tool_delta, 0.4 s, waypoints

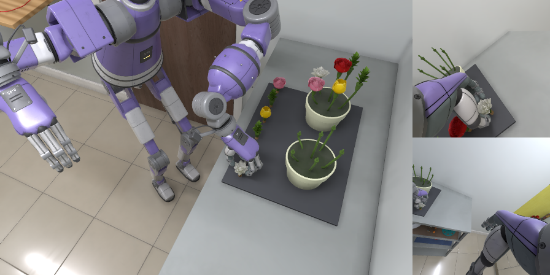R -318 470 351, 0 100 0, 65 0 -76, 96, tips 15 -12 123, 21 106 124, 4 106 125, -13 107 122. L 61 755 450, 0 100 0, -87 0 49, 37, tips 15 -21 124, 24 -72 125, 6 -72 125, -10 -40 59. Base. Camera 1666, -4 80 59, 100 5 0

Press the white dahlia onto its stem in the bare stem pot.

L493494457500500500484t500486497i499508498m500508498r500499498 B500500500
